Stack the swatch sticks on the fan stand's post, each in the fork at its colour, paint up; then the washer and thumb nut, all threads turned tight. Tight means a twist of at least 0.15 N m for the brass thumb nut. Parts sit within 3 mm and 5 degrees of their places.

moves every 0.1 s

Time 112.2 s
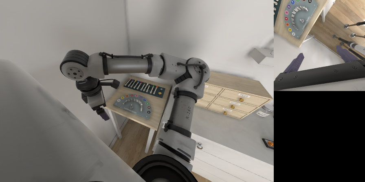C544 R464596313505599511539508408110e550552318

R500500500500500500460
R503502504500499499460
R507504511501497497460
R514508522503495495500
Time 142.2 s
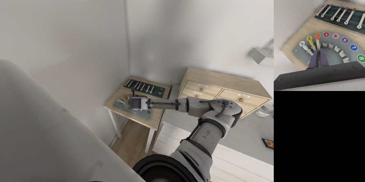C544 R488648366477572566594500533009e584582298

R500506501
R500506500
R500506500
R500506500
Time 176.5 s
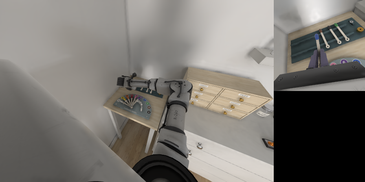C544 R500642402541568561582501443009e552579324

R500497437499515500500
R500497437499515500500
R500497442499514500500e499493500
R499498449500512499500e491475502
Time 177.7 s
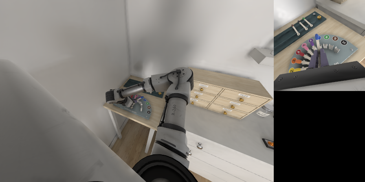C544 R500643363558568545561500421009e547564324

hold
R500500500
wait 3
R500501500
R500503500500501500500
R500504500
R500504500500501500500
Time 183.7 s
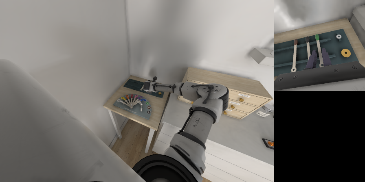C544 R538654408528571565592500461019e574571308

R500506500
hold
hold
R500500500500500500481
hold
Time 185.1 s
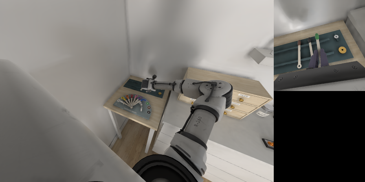C544 R535646404532571563589500455009e573567307

R472484464500519500500
R467490457500523500500e476493518
R463494453499524500500e471497522
R462495451499525500500e470502523
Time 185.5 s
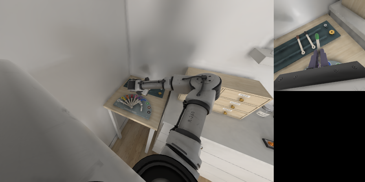C544 R522642386549571550571500430009e565563313

R462496451499525500500e468507524
R466497455499523499500e467506522
R469498460499520499500e466496518
R475500467500516500500e471493513
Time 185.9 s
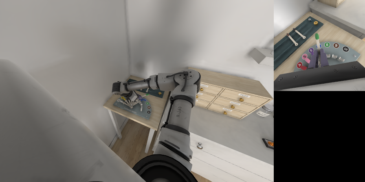C544 R508640368562571533547500412009e552564321

R480500475500513500500e474491510
R486502482499510500500e480493507
R489503487499507500500e484495505
R493506490500505500500e490501504
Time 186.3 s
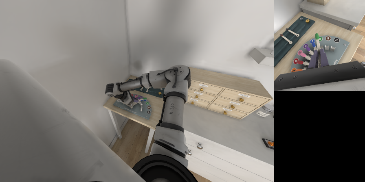C544 R503641361566571525535500406009e544561325

R495507493500503500500e495503503
R497506497
R499503499
hold
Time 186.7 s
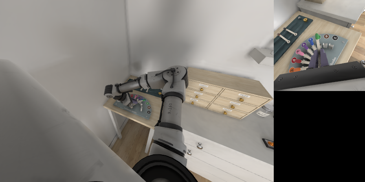C544 R502643360567571524534500406009e542563325

hold
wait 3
R500501500
R500503500
R499505500
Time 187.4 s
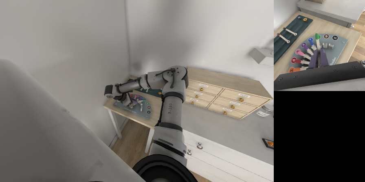C544 R502643360567571524534500406009e542563326

R499505500
R500504500
R501504500
R501504500
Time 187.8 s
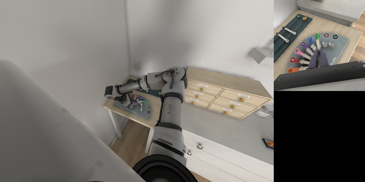C544 R502645360567571524534500406009e542564326

R501505500
R500505501
R501505501
R501505500
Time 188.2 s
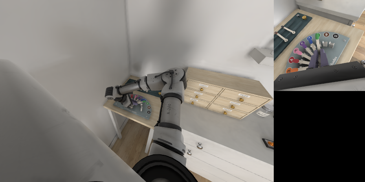C544 R502647360566571524534500406009e541566326

R500506500
R500505500
hold
hold
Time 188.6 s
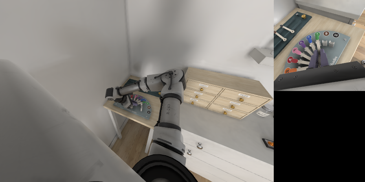C544 R502649360567571524534500406009e541567327

hold
R500500500500500500510
hold
hold
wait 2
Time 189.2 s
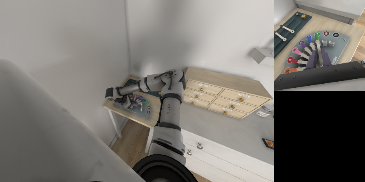C544 R502649360567571524534500406019e541567327

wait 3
R500493500
R501486502500499500500
R504483513500495500500
R508485525500490501500e508485493
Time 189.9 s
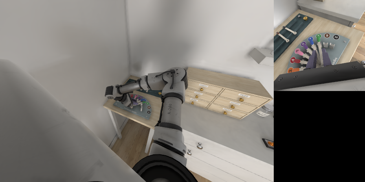C544 R502645362566571525536500407019e543564326

R512490540500483501500e512485491
R515496550500479501500e516489490
R517500557500476501500e519495490
R517501560500474501500e520498490
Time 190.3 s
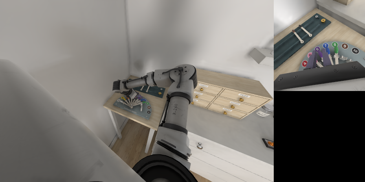C544 R508642381556572541560500420019e548560322

R517501560500474501500e518500491
R516501557500475501500e517503492
R514502550500478501500e515507494
R511504541500481500500e511508496
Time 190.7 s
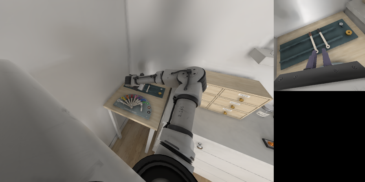C544 R515643404538573557583500444019e555561319

R508507531500486500500e507508498
R506509523500490501500
R504511514500494501500
R502512507500496500500
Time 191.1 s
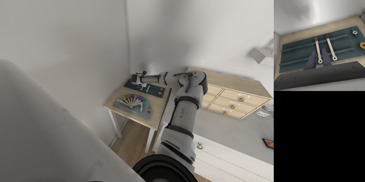C544 R517646414529573561591500458019e557564319

R500508502
hold
hold
hold
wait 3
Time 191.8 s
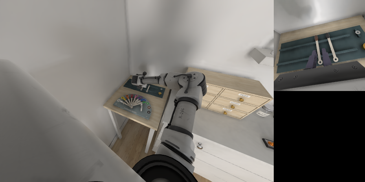C544 R517648414528573562591500459019e557566319

R500505504
R499510507
R499513508
R499512506
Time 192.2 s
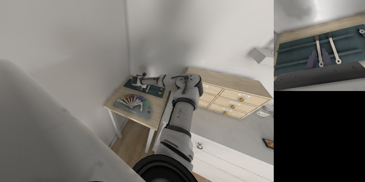C544 R517652417528573562591500459019e556569320

R499511504
R499510502
hold
hold
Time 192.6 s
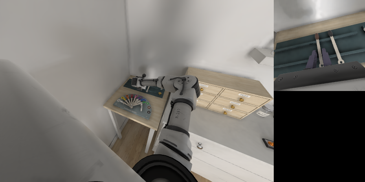C544 R517655418528573562591500459019e555572321

R500500499
R500500499500500500481
hold
hold
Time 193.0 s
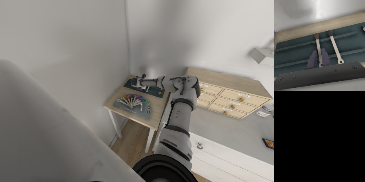C544 R517655417528573562591500459010e555571321

hold
hold
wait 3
R500493500
R500486499500501500500
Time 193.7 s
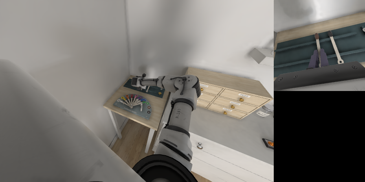C544 R517653417528573562591500459009e555571321

R499477492501505500500e499482497
R496474482501510500500
R492476467501518499500
R490483454501525499500
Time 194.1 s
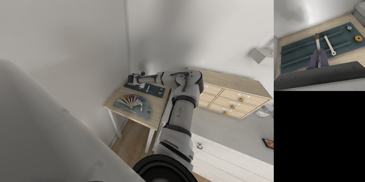C544 R515644408539572557582500443009e554564320

R487489445502530498500e480489507
R486493440502533498500e475493510
R485494438501534497500
R485495438500534497500
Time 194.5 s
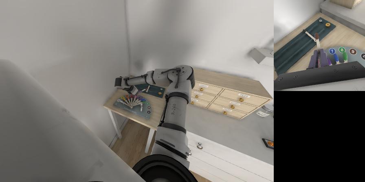C544 R509640383562569536550501413009e546561323

R486496442500531497500e478506510
R487497448500527497500e476495507
R488498458500522498500e478492505
R490499468500518498500e481493504
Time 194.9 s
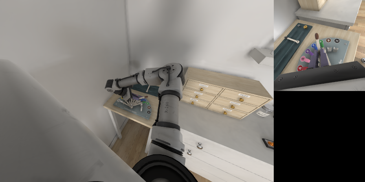C544 R505639364573567513517501401009e537560326

R493502476500513499500e485492502
R495504482500510499500e490494501
R497506487499507500500
R498507492499505500500
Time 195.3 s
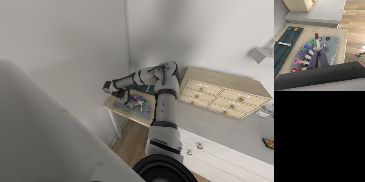C544 R503641357575566503504500400009e533559327

R499505496
hold
hold
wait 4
R500501500
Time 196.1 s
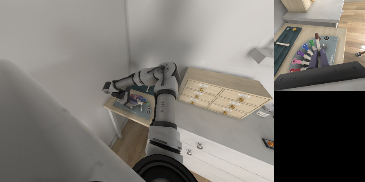C544 R502641357575566502503500400009e533560327

R500504501
R500505501
R500505500
R500504500
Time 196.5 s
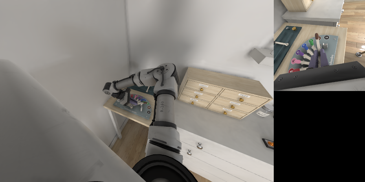C544 R502643357575566502503500400009e532561328

R500504500
R500504500
R500504500
R499505500
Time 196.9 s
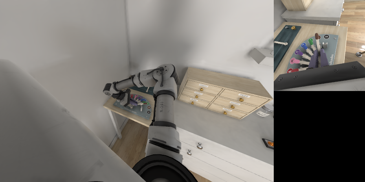C544 R502645357575566502503500400009e532562328

R499505500
R499506500
R500505500
R500505500500500502500
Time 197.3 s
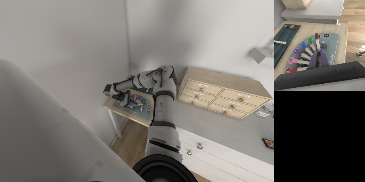C544 R502647357575566502503500400009e532564329

R500504500500500504500
R500503500500500505500
R501501500500500505500
R501501500500500504500
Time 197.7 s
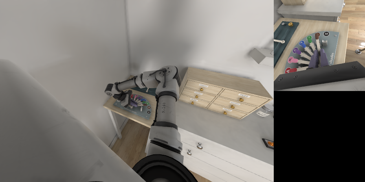C544 R503648357570571502503500400009e535564328

hold
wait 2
R500500500500500500510
hold
hold
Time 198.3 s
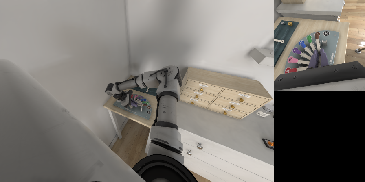C544 R503648357570572502503500400011e536564328

hold
hold
hold
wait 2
R500492501e499492498
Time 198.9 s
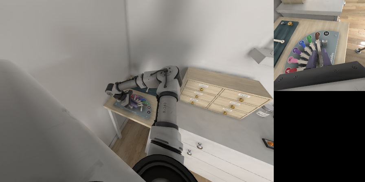C544 R503648357570572502503500400019e536564328

R502485503500498500500
R508483514500491500500
R516488528500482500500
R523494541500474501500e519485489
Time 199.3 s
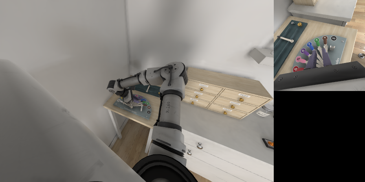C544 R507642364568572514520500402019e539559325

R527498548500469501500e528492487
R529499553500467501500e540506485
R529501554500466501500e543509482
R529501554500465501500e539505480
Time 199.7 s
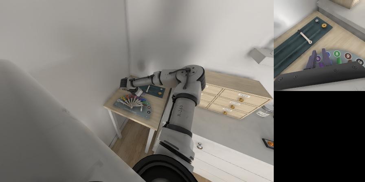C544 R518643386554573542561500421019e553559319

R526501552500465501500e539511479
R523501546500469501500e535514481
R520504539500474501500
R515506530501480500500
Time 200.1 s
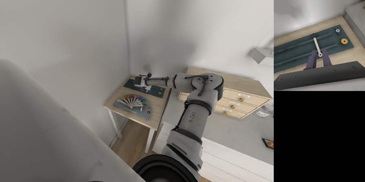C544 R527644403533574559588499452019e566563312

R511508522501485500500
R507511514500490501500
R505512507500495501500
R501508502
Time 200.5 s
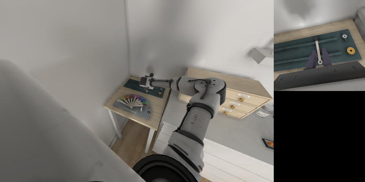C544 R530648408525574562593500463019e570566310

R500503501
hold
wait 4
R499505504
R498510507
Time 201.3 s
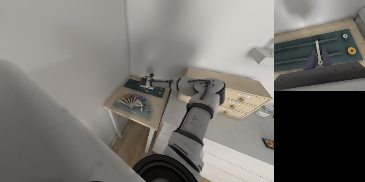C544 R530649409525574563593500463019e569568311

R498513508
R499512506
R500511503
R499510501500499500500
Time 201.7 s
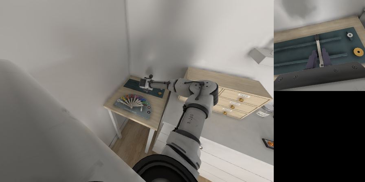C544 R530654412525574562593500463019e568572313

hold
R500502500
hold
R500500500500500500481
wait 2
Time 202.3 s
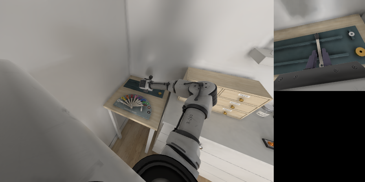C544 R529655412524574563593500464019e568573313

hold
hold
hold
hold
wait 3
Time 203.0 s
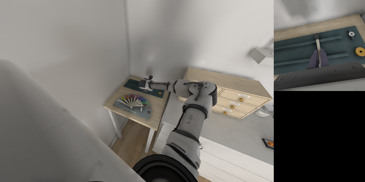C544 R529655412524574563593500464009e568573313

R500493500e498492500
R500485499500501500500
R496477492500506500500
R493474483501513500500
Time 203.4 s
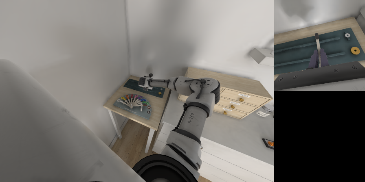C544 R529648410528574561591500459009e567568313

R487478472501522499500
R484484463501529499500e478489513
R481491457501532498500
R480493456501533498500
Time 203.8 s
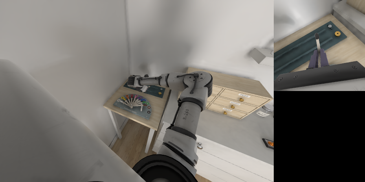C544 R522642395551572548568501427009e560564317

R480495455501534498500
R479496454500535498500e469508519
R478497453500535497500e466501517
R477497453500534497500e462490514
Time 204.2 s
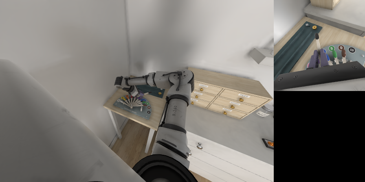C544 R514640376569570520527500404009e548566324

R478497455500532497500e463484510
R480496459499530498500e467484507
R483498465499525498500e477492505
R486500473499520499500e483495503
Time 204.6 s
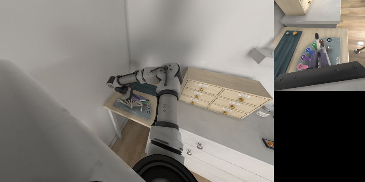C544 R506639360574567492489500401009e535560327

R489503479500516499500e486495502
R491503484500513499500e489497502
R493505488500509500500e494502502
R496507492499505500500
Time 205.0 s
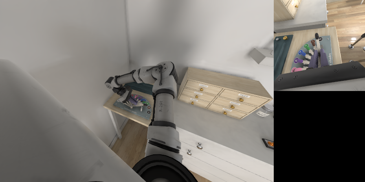C544 R503641354572567480473500404009e531559328

R498506496499503500500
R499502499500501500500
hold
hold
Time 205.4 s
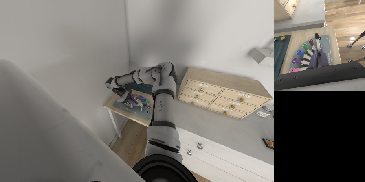C544 R502641354572567479472500404009e531560328

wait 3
R500501500
R500504500
R500505500
R500505500
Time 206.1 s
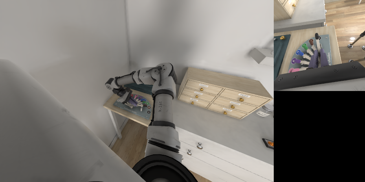C544 R502643354572567479472500404009e530561328

R500504500
R500504500
R500505500
R499505500
